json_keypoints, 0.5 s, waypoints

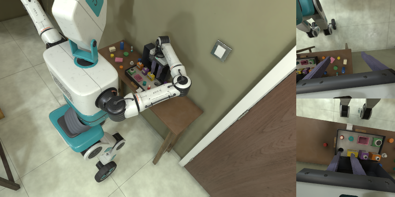R 492 -89 118, 1 1 -100, 5 100 1, 41. L 341 389 262, 0 0 -100, 0 100 0, 128. Base. Camera -204 -559 980, 48 33 -81, 71 -69 14
{"right": {"points": [491.0, -89.5, 237.7, 490.3, -118.9, 117.4, 493.5, -58.1, 117.9]}, "left": {"points": [341.1, 389.5, 381.8, 341.1, 463.3, 261.6, 341.3, 315.3, 261.9]}, "base": [0.0, 0.0, 0.000]}

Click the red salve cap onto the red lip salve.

{"right": {"points": [478.1, -191.8, 213.4, 476.6, -221.8, 93.3, 479.8, -161.0, 93.5]}, "left": {"points": [341.1, 389.3, 381.8, 341.1, 463.3, 261.8, 341.4, 315.3, 261.8]}}
